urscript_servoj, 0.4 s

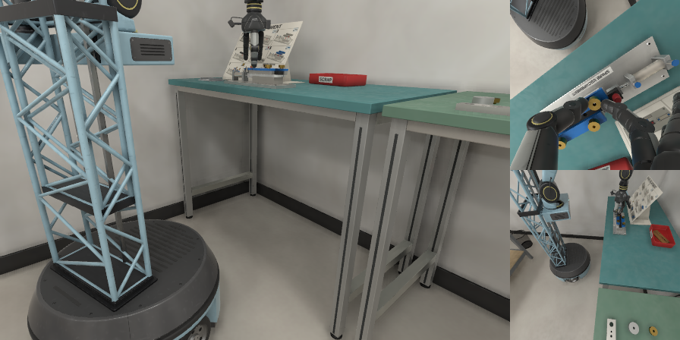R joints -10 26 -29 120 19 40 -66, 590 -140 947, 0 0 -100, 83 56 0, 21, tips 0 -24 176, 30 126 155, 0 20 178, -30 127 155. Torso joints 480. Base. Camera -510 -825 951, 80 49 -35, 53 -85 1
servoj([-0.1715, 0.4453, -0.5117, 2.0868, 0.3345, 0.6902, -1.1599])
rq_move(220)
set_thumb([0.000, -0.024, 0.176])
set_index([0.030, 0.126, 0.155])
set_middle([0.000, 0.020, 0.178])
set_ring([-0.030, 0.127, 0.155])
set_torso([0.480])
set_base([0.000, 0.000, 0.0000])

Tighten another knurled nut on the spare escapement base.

servoj([-0.3297, 0.4955, -0.7117, 2.0889, 0.4877, 0.7278, -0.4941])
rq_move(250)
set_thumb([0.000, -0.017, 0.174])
set_index([0.030, 0.127, 0.155])
set_middle([0.000, 0.005, 0.173])
set_base([0.000, 0.000, 0.0001])
